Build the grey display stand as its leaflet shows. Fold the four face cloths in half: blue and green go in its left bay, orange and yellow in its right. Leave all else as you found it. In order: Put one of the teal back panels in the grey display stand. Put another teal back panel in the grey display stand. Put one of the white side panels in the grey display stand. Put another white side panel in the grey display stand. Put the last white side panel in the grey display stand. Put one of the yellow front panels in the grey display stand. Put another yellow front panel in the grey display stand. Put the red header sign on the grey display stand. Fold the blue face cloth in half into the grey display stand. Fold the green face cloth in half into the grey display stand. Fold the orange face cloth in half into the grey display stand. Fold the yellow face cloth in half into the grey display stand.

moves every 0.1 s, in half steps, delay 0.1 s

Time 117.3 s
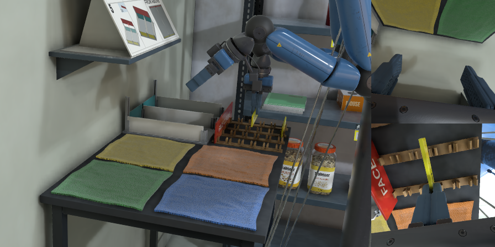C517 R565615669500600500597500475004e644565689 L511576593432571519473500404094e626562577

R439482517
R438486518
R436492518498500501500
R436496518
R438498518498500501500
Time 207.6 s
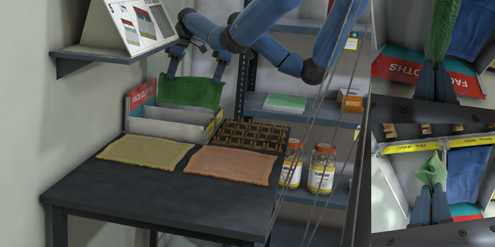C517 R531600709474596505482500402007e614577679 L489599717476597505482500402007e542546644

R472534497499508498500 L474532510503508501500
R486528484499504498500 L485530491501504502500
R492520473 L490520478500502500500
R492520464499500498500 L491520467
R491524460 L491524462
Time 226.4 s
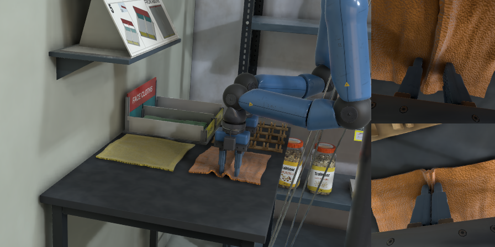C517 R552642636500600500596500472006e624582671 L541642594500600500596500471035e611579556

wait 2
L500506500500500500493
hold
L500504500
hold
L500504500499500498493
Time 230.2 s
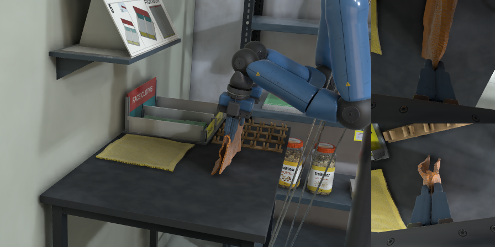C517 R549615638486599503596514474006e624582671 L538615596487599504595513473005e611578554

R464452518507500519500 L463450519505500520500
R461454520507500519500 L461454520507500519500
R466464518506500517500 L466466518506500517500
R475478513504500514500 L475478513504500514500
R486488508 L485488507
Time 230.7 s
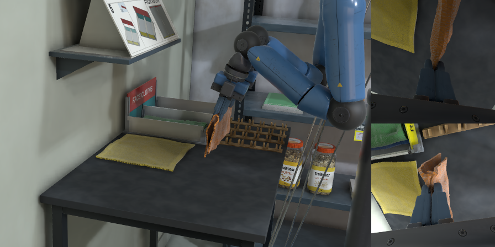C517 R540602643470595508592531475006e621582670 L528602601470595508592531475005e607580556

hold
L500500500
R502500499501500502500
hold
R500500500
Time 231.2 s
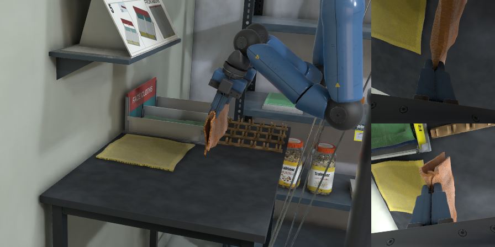C517 R538601644467594509591534475006e621582670 L526601602467594509591534475005e606580557

hold
B501497494
B503491479
L501500502499500503500 B505483462
B506478450
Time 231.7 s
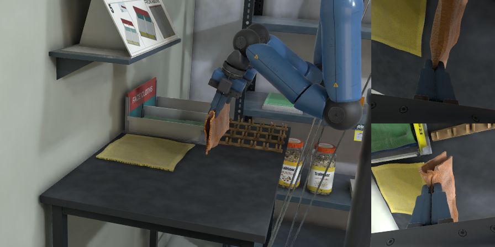C517 R539601647467594510590534473006e623582672 L526601605468594510590534473005e604580559

B506477449
B506481458
B504488475
hold
R498498486502502499500 B499501499
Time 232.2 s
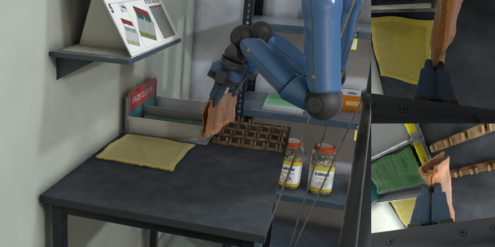C517 R546601674469594514585534459006e633582682 L527601635469594514584534459005e597580574

L498500490502502499500 B499501498
R499500498 B500499496
L501498506 B501497494
B502496493
B502495491
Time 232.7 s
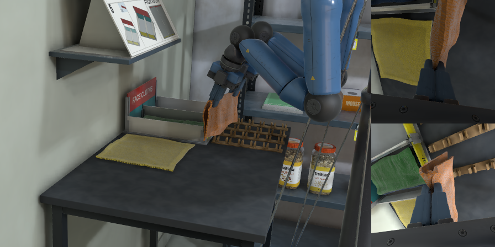C517 R547601672470594516584534458006e633582682 L527601633469594516584534458005e596580574

B502495490
B501495489
B501495488
B502495487
B502494486
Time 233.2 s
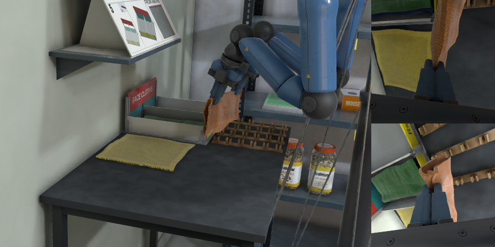C517 R549601679470594517582534454006e636582685 L528601641470594517582534454005e595580578

B502493485
B502493484
B502493484
B502493483
B502493483
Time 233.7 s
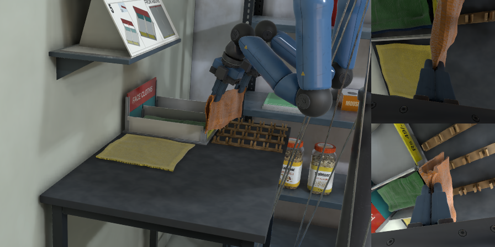C517 R553601687471594518579534450006e641582688 L530601651471594518579534450005e593580584

B503493483
B503492483
B502492483
B502492483
B502493483
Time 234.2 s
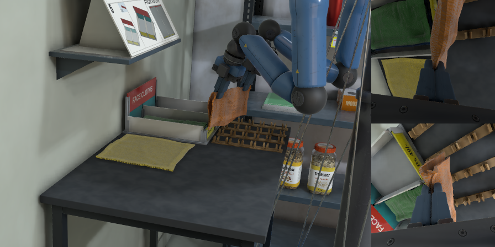C517 R558601696472594520576534445006e646582691 L533601661472594520576534444005e591580590

B502493484
B502493485
B502494485
B502494486
B502494487
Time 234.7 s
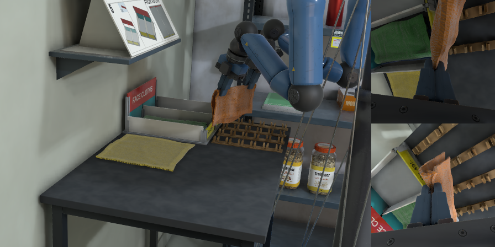C517 R564601704474594522572534440006e651582694 L536601671473594522572534440005e590580597

B502495488
B502496489
B501496490
B501496491
B501497493
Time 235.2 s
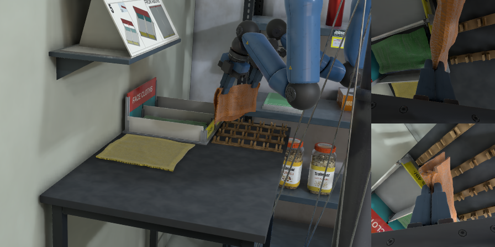C517 R568601710475594523569534437006e654582695 L539601678475594523569534437005e589580601

B501497495
B501498496
B500499497
hold
hold
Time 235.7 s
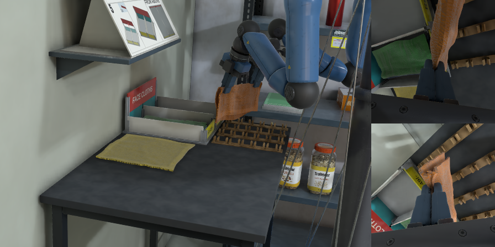C517 R570601712475594524568534435006e656582696 L540601681475594524568534435005e589580603

hold
hold
hold
hold
hold
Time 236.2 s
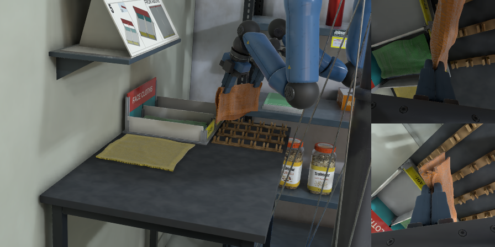C517 R570601712475594524568534435006e656582696 L540601681475594524568534435005e589580603

hold
hold
hold
hold
hold
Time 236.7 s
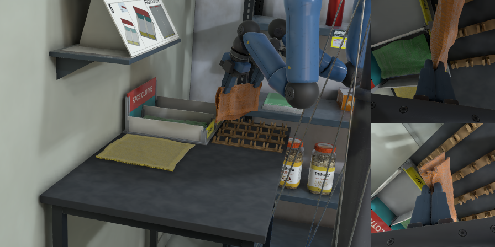C517 R570601712475594524568534435006e656582696 L540601681475594524568534435005e589580603

hold
hold
hold
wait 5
R494498496496504502500 L488498503498506501500
R488496492494510505500 L476496505496512500500
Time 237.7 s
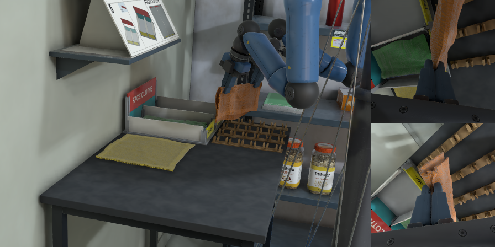C517 R570601712475594524568534435006e656582696 L540601681475594524568534435005e589580603

R480494489490516507500 L462494509494516501500
R474494487486518508500 L451494514492520502500
R471494485486520508500 L446494516492524502500
R469494486486520508500 L448492515493524503500
R468494484486522508500 L449492514493524503500
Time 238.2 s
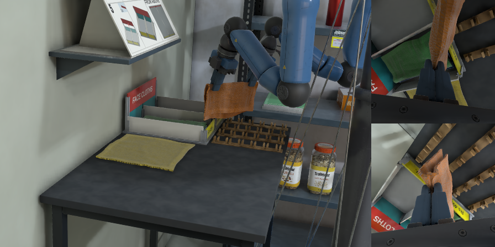C517 R564600709472594518556531423006e651582696 L529600683478595522556531423005e584581614

R468494484487522506500 L450494516493524503500
R468494482489522505500 L448496517493524503500
R466496483490524502500 L448498517495524502500
R464498484489524501500 L451498518495524502500
R464500484488524499500 L453498517495524502500
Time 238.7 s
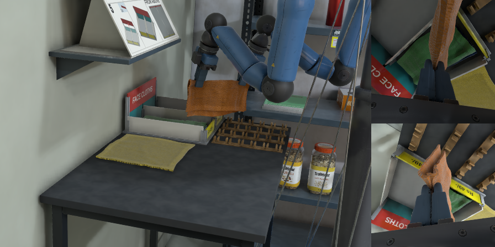C517 R555598704471595514537524410006e643581696 L515598688481596521536527411005e574581626

R464500484489524496500 L453500517496522502500
R464498484488524497500 L455500516496522502500
R464498484486522498500 L457498517496522502500
R463500486486522498500 L459498517496520502500
R461500487486522498500 L460498518496520502500
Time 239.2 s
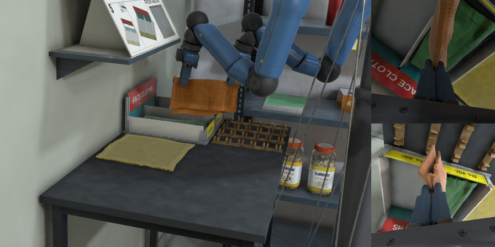C517 R545598700476597509516513402006e630578696 L502598693484597521516523404005e564579634

R461498487486522498500 L458498519496522502500
R458498486484522499500 L456500520499522503500
R457498489484520499500 L457500522499522503500
R456500490484520499500 L459500521499520503500
R454502490484522499500 L457500522502520504500
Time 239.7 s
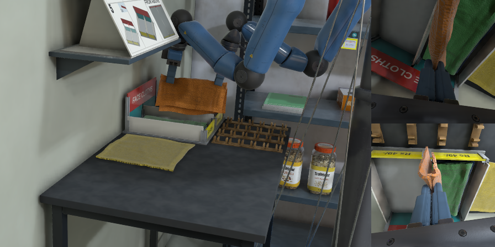C517 R533598696480598500496499400006e618573696 L490598698487597521495521402005e554576641

R451504494487522500500 L456504524502522504500
R452508496488520499500 L457508526499522503500
R463520497493516499500 L466520522496516502500
R480530505498510501500 L482530517495510502500
R496526515 L498526521491504504500
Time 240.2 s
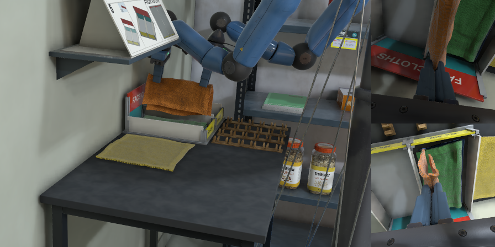C517 R521601694481598492477488403006e608568697 L478601704490597522477519405005e545571646

R507518525502502499500 L508516527489500505500
R511518534 L511516534486500504500
R514522540 L511520539486500504500
R512526541502500499500 L512524541488500503500
R511528539 L511528539490500502500
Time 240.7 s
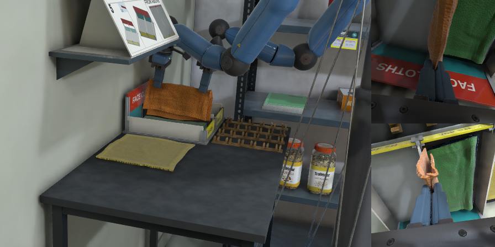C517 R522608702481598493475489404006e610569700 L480608713487598512475508403005e544568653

R510528537503502501500 L510530537493500503500
R511530534503502501500 L511530534494500505500
R511534534502500499500 L511530534495502504500
R510534535502500499500 L510534535495500504500
R510534535 L510536535
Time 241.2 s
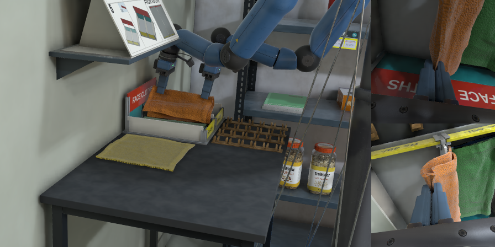C517 R524616712481598495475491404006e614571703 L482616723484599504475500403005e544564661

R509536533 L511536533496500502500
R511536533499500503500 L511534533
R511538533497500503500 L510536531499500503500
R510538531497502503500 L508536532500500504500
R510536531497502503500 L508536532
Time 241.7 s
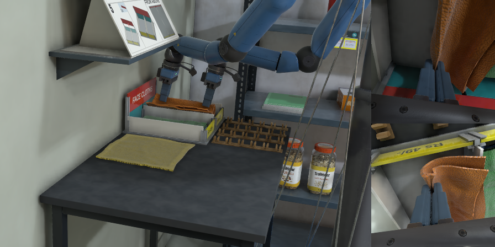C517 R527627722480598495476490404006e617572706 L485627732482598502475497403005e543559668

R510536531495502504500 L510536531500502504500
R507536530495502504500 L510536531501502506500
R506528523497500503500 L506528523500500504500
R505516515496500502500 L505516515499500503500
R502506505
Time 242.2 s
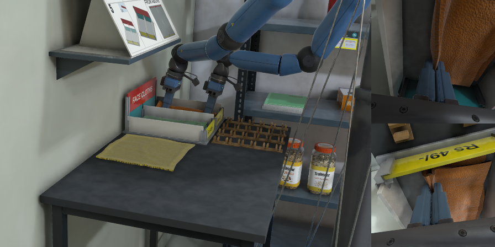C517 R529637730476597492475486404006e618572709 L487637740478598501475496403005e541550678

L500500500
hold
hold
R500500500500500500520 L500500500500500500521
hold
